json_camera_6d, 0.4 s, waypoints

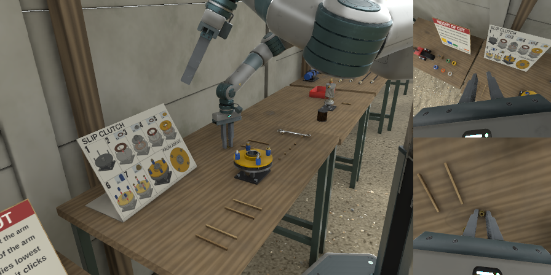R 100 35 1476, 5 92 39, -88 22 -41, 22. L -47 -153 781, -43 82 38, 8 -39 92, 28. Base. Camera 628, -5 -92 -39
{"right": {"position": [0.100, 0.035, 1.476], "rotation": [0.463, 0.324, -0.825, -0.885, 0.225, -0.408], "gripper": 0.022}, "left": {"position": [-0.047, -0.153, 0.781], "rotation": [-0.899, -0.424, -0.106, 0.075, -0.389, 0.918], "gripper": 0.028}, "base": [0.000, 0.000, 0.000]}

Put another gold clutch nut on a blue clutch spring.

{"right": {"position": [0.100, 0.035, 1.476], "rotation": [0.462, 0.324, -0.825, -0.885, 0.224, -0.408], "gripper": 0.000}, "left": {"position": [-0.047, -0.152, 0.780], "rotation": [-0.899, -0.425, -0.106, 0.075, -0.389, 0.918], "gripper": 0.028}, "base": [-0.001, -0.001, 0.000]}
